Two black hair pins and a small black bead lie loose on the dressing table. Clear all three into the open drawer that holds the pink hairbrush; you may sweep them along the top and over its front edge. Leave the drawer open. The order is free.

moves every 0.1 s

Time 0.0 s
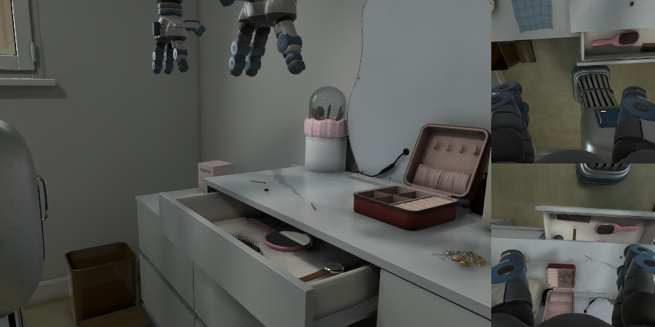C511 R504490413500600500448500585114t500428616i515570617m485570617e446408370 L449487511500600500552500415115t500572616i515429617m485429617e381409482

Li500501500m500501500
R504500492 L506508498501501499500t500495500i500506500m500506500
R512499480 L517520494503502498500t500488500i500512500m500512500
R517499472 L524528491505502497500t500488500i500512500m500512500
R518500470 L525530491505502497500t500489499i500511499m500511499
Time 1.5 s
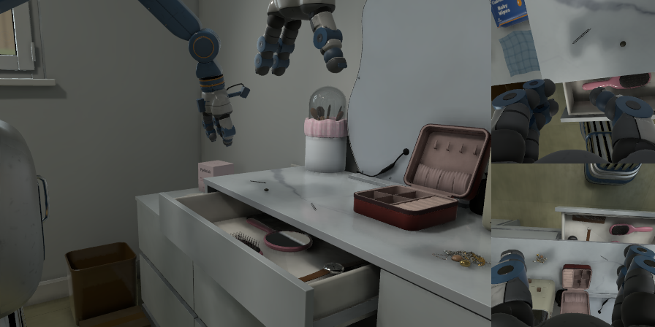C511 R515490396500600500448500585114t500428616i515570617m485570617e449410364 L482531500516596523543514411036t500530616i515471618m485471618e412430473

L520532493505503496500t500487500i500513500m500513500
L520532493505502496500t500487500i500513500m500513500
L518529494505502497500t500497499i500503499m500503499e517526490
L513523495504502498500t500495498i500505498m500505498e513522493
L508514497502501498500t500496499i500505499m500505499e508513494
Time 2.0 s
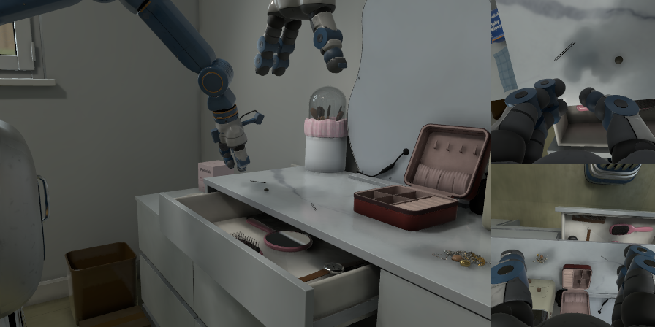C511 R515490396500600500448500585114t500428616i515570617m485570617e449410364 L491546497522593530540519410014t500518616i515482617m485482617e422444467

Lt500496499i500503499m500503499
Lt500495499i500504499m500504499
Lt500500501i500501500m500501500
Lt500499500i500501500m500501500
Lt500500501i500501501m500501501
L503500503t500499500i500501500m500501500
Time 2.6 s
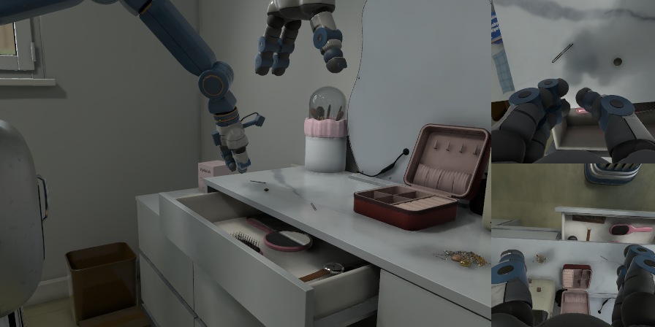C511 R515490396500600500448500585114t500428616i515570617m485570617e449410364 L492546497523593530540519410007t500515615i515485617m485485617e423445466

L514502515502500497500t500500501i500501500m500501500
L524505527505500495500i500501500m500501500
L528508531506499494500
L527510529505499494500
L521512523504500494500
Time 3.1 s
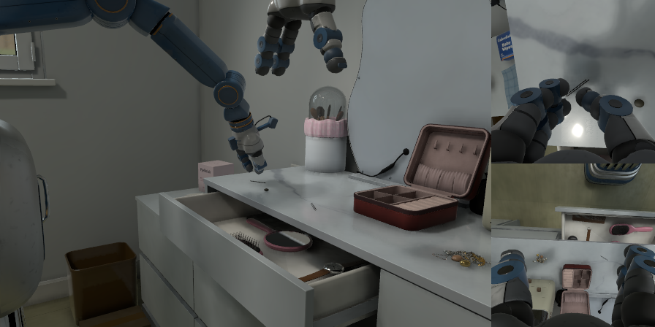C511 R515490396500600500448500585114t500428616i515570617m485570617e449410364 L504550509530588537542522412006t500515616i515486617m485486617e426459470

L514513516503500495500
L508512508t500500499
L503511502
L500509500
L499507500
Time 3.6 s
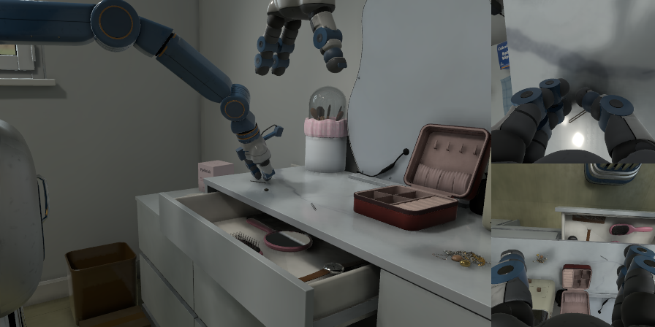C511 R515490396500600500448500585114t500428616i515570617m485570617e449410364 L508556514533586539543523413005t500515616i515487617m485487617e427469471

L499507499
Lt500500501
Lt500501501
Lm497499501
hold
L497506496499500502500m496499501
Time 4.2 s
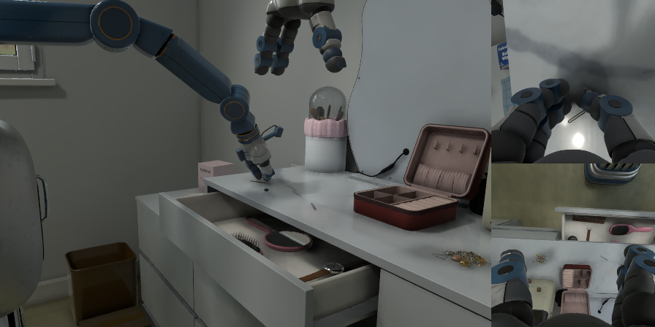C511 R515490395500600500448500585114t500428616i515570617m485570617e449410364 L508556513534586539543523413004t500513615i515487617m487487617e427469470

L494506492t500503502
L491505487498500503500m495500501
L486505483496500504500t500504502
L481506479494500505500t500504502m494501500
L475506474493500506500t500504502m494502499
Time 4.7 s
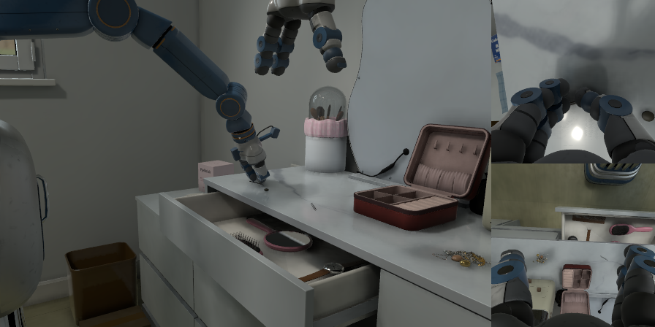C511 R515490396500600500448500585114t500428616i515570617m485570617e449410364 L503556507530589535542521412005t500513615i515487617m488485618e427462469

L469506468494500506500t500504502m493502499
L466506466495500505500m493502499
L469505469t500505502m492502499
L474504474
L477503478e498484484
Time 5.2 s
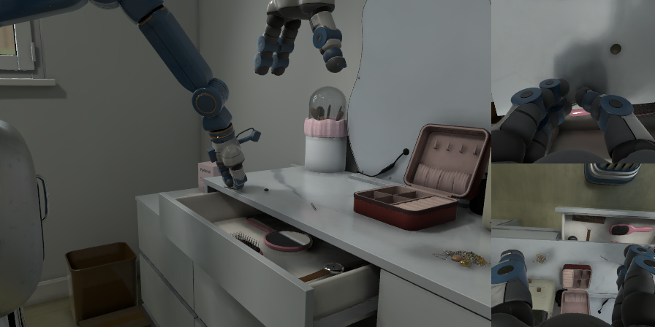C511 R515490396500600500448500585114t500428616i515570617m485570617e449410364 L489556491525592530541518410005t500515616i515487617m484488617e426448460

L479500481t500504502m495500500
R500499500 L486492488m502499500
L494485495t500500501m505499500
L497490498t500498499
Lt500497498
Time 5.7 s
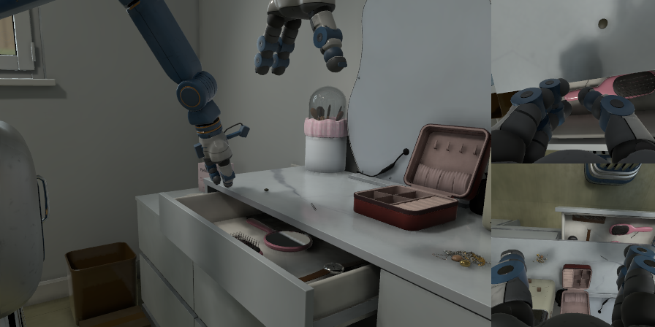C511 R515490396500600500448500585114t500428616i515570617m485570617e449410364 L483552486524593529541518410008t500517618i515487617m483487617e424441456

hold
hold
L504496498501508501500t500496500i500502502m500502502
L508493495502516502500t500495500i500506502m500505503
L510493495502519502500m500506502
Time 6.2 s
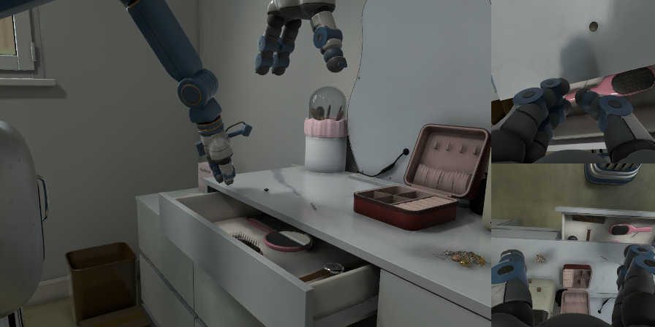C511 R515490396500600500448500585114t500428616i515570617m485570617e449410364 L485551485526593528530520407004t500513616i515487619m484487619e424440457

L511494494503519502500t500495500i500507500m500506500
L511495494503519502500t500499499i500503499m500503499
L511495494502519502500t500497498i500504498m500504498
L511497494502519502500t500495496i500505497m500505497
L511498494503519502500t500494497i500504498m500505498
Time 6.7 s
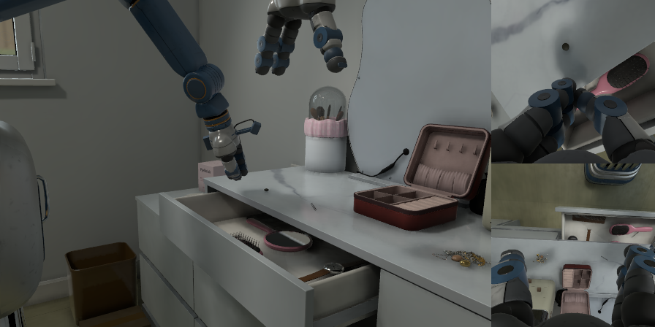C511 R515490396500600500448500585114t500428616i515570617m485570617e449410364 L491548482531593522493525403000t500509615i515495618m484495618e422441464

L510500494502517502500t500494497i500503498m500504498
L508500495501513501500t500499501i500499501m500499501
L504500498501508500500t500500501i500498501
hold
L500500499500500500500m501499501
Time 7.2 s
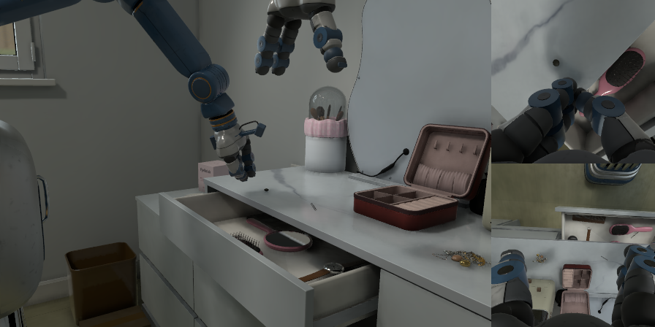C511 R515490396500600500448500585114t500428616i515570617m485570617e449410364 L494548480533593518473527408000t500508615i516495618m484495618e422443467

hold
hold
L510500504501499499500t500498499i499501499m501502499
L525501510503499498500
L533504514504498497500
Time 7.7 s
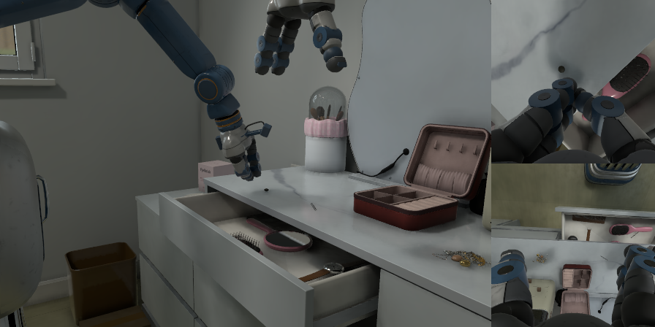C511 R515490396500600500448500585114t500428616i515570617m485570617e449410364 L500549482534592520475529408000t500507615i516496618m484494619e424447467

L534507515504498496500
L528509512504498496500
L520510508503499497500
L512512505
L504513502
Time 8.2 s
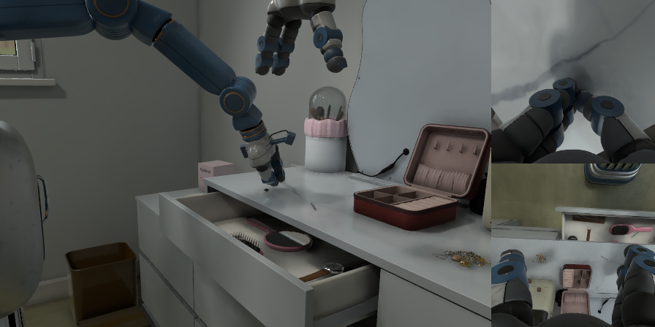C511 R515490396500600500448500585114t500428616i515570617m485570617e449410364 L513554488538589526479535409000t500507615i516496618m484494619e428463466

L498510499500500500500
L495503497500500501500
L490502494499500503500t500498499i499501500m500503499
L485502491498500504500t500496498i499503499m500505498e497490505
L479501487497500505500e496484504
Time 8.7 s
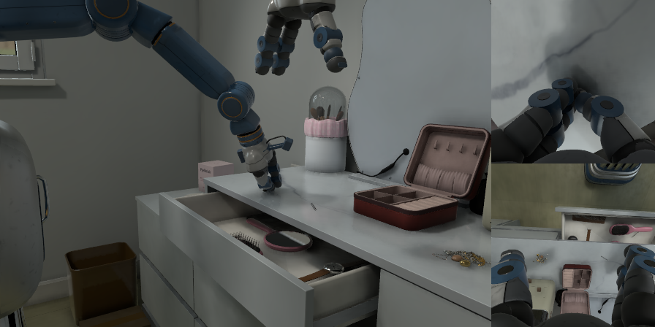C511 R515490396500600500448500585114t500428616i515570617m485570617e449410364 L509556485535590525478534409000t500506615i516495618m485494619e428462467

L473501484497501505500t500502501i499499501m499500500
L472502482497501504500t500498499i499502499m500504498
L473502484
L474501485
L476499486m499503498
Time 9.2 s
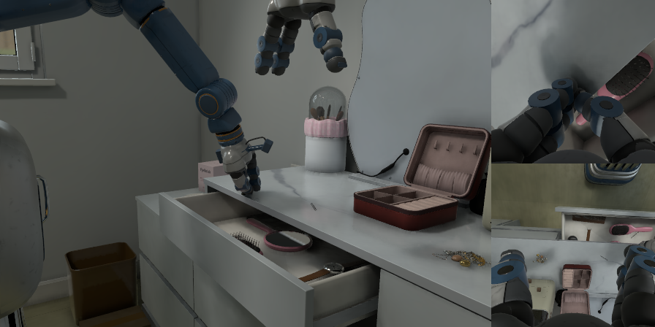C511 R515490396500600500448500585114t500428616i515570617m485570617e449410364 L496556477531593521475529408000t500506615i516495618m485494619e426449463

L482493490t500502501i499499501m499500500
L491486495
L496487498
Lm501499500
hold
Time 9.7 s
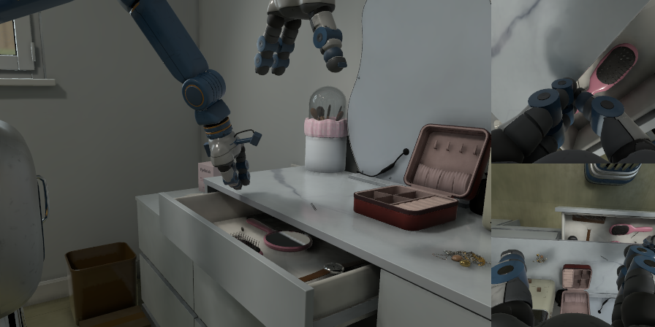C511 R515490396500600500448500585114t500428616i515570617m485570617e449410364 L491552474531593521475529408000t500508616i516495618m484494619e424442460

hold
Lt500499500m501500500
L507497492500499497500t500500499m501499501
L521492476499498492500t500502500i499497501m501496501
L533490463497497488500t500506501i499497499m501494500
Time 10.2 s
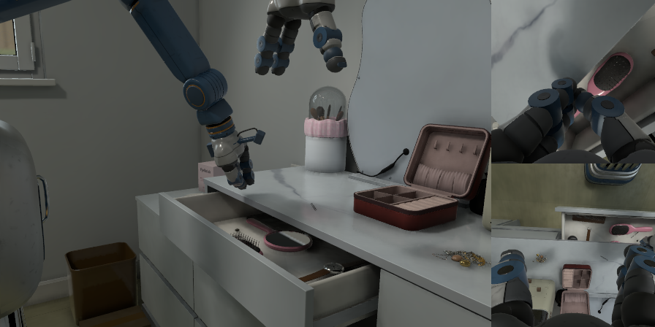C511 R515490396500600500448500585114t500428616i515570617m485570617e449410364 L495550470535591521478530407000t500508615i516495618m484494618e425442455

L537491459497496486500t500507501i499492500m501492500
L535494461497497486500m500493499
L532497463497497488500t500503500i500496498
L524500472498498491500i500492501
L512500486499499495500i500496500m500498500
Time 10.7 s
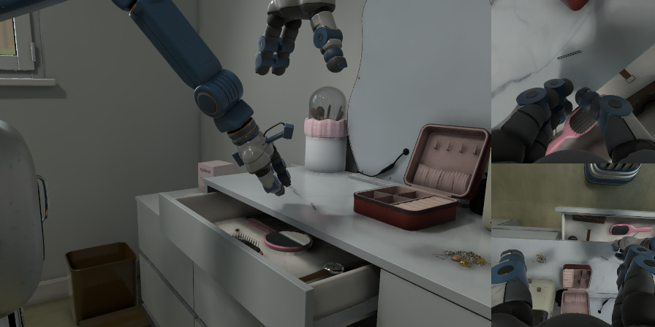C511 R515490396500600500448500585114t500428616i515570617m485570617e449410364 L513548450554582519490528404003t500514616i515490617m485488617e429449435

Li500496500
hold
Li500499500
hold
L502500501
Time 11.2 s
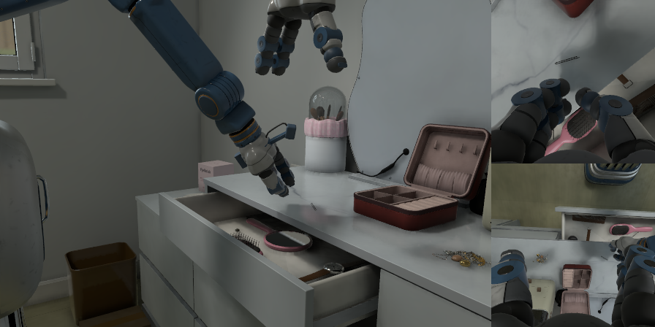C511 R515490396500600500448500585114t500428616i515570617m485570617e449410364 L514548449555582518491528404005t500514616i515487617m485487617e429450434

L516501504501500497500
L532502506502501494500
L540506507503501493500e509538514
L540509507503501493500
L533511506502500493500
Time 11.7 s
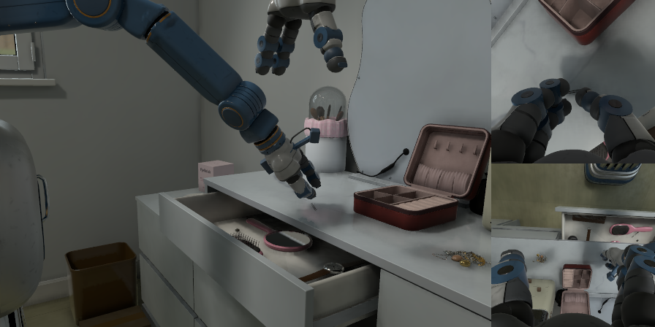C511 R515490396500600500448500585114t500428616i515570617m485570617e449410364 L530551452562576521493532406005t500514616i515487617m485487617e432465440

L523512504502500494500
L512513502502500495500
L503513501501500496500
L497508500500500500500
L493505500499500506500t500501500
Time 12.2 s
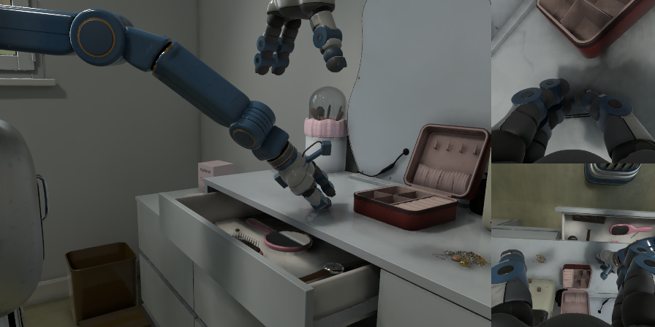C511 R515490396500600500448500585114t500428616i515570617m485570617e449410364 L536556454567571523495535406004t500513615i515487617m486487617e433478440

L488504500497501511500
L482504499496501515500t500503501
L474504496495501515500m497500500
L467504493496501514500t500504502
L461504491496500513500t500504502m496501500
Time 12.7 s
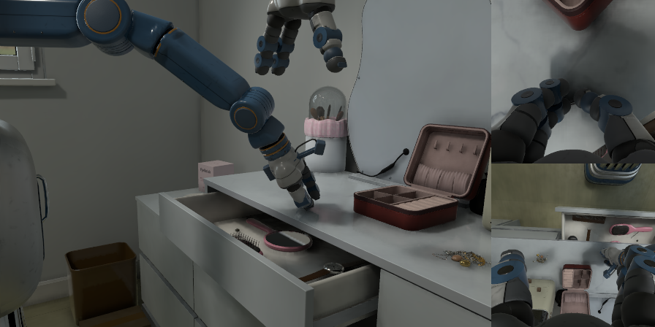C511 R515490396500600500448500585114t500428616i515570617m485570617e449410364 L526556452550585517487527405004t500513615i515487617m487486617e432470447

L458504489496500513500t500505502m495501500
L461502490497500511500
L468501492498501509500t500505503m495501500
L477500494m496501500
L485499496499500502500t500500501
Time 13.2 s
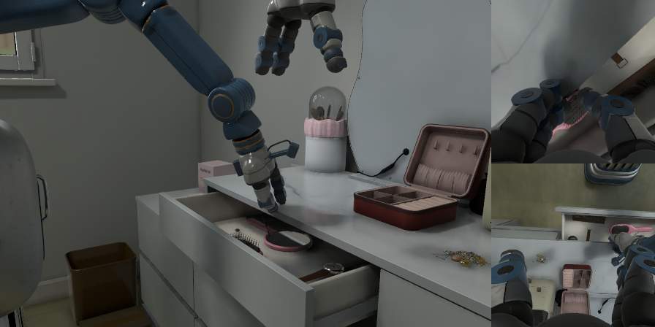C511 R515490396500600500448500585114t500428616i515570617m485570617e449410364 L508556448536592513482520404008t500517617i515487617m483487618e430456448

L492491498t500498499m501500500
L495486498m503500500
L498488498
L499496499
hold
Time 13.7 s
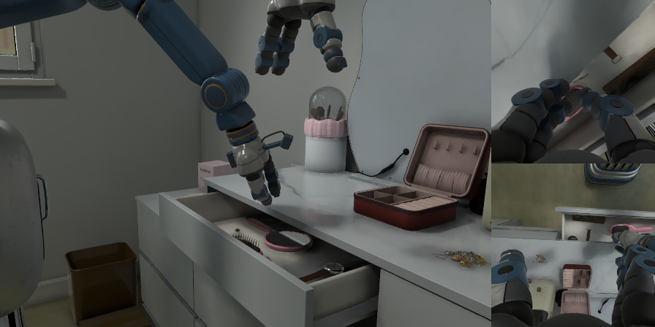C511 R515490396500600500448500585114t500428616i515570617m485570617e449410364 L506552447536593512483520404006t500515616i515487617m485487618e429450448

hold
L489491501500495501500t500501500i500498500m500497500e496488500
L478483501499489501500t500507500i500492500m500492500
L473481501499487501500t500513500i500487501m500487501
L472483501499488501500t500516499i500483500m500485500
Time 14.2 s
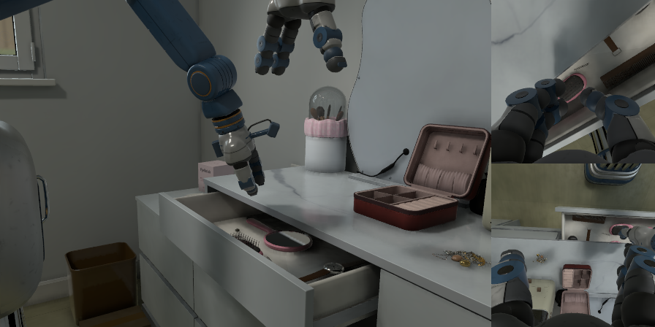C511 R515490396500600500448500585114t500428616i515570617m485570617e449411364 L497545448533593516497518402020t500522616i515480618m485480618e426441446

L471485501500488501500t500516500i500482500m500484500
L471487501500488502500t500520500i500481500m500483500
L475491501499490502500t500521500i500479500m500481500
L481495501499493501500t500522500i500478500m500476500
L490498501500496501500t500522500i500477500m500475500
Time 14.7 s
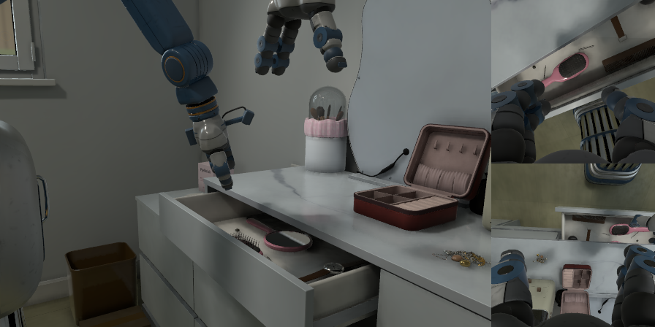C511 R515490396500600500448500585114t500428616i515570617m485570617e449411364 L484540448528594520514517402072t500549617i515454618m485455618e420430440

L497499500t500520499i500479499m500477499
Lt500519499i500480499m500478499
Lt500512499
Lt500507500
Li500496500
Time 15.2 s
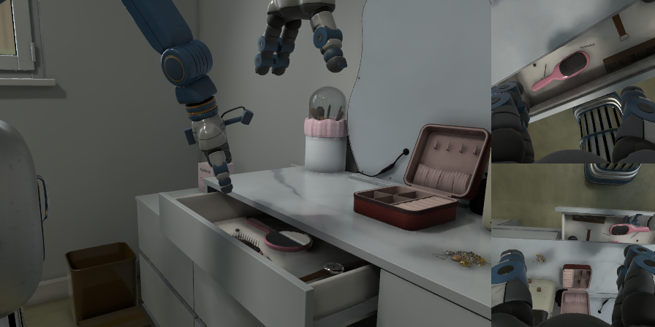C511 R515490396500600500448500585114t500428616i515570617m485570617e449410364 L484540448527594521514518403115t500570616i515431617m485430617e420430439

Lt500502500
hold
hold
hold
hold
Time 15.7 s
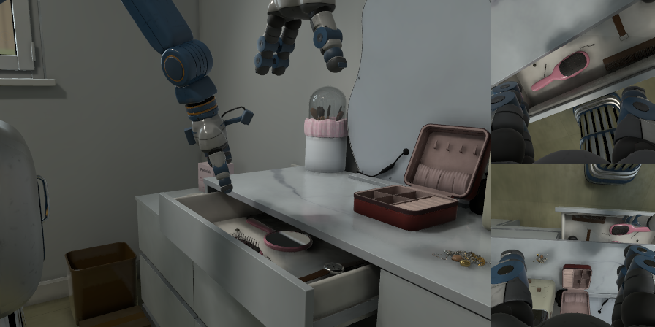C511 R515490396500600500448500585114t500428616i515570617m485570617e449410364 L484540448527594521514518403115t500572616i515429618m485430617e420430439

hold
hold
hold
hold
hold
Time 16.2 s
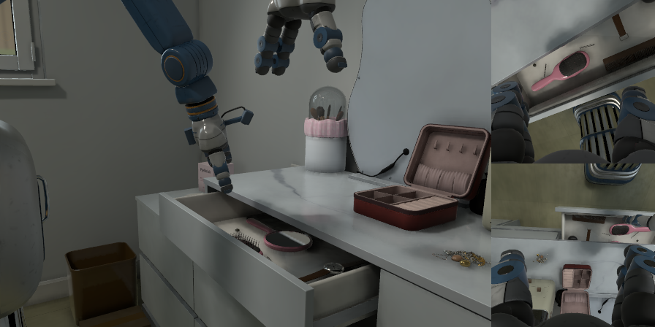C511 R515490396500600500448500585114t500428616i515570617m485570617e449410364 L484540448527594521514518403115t500572616i515429618m485430617e420430439

done
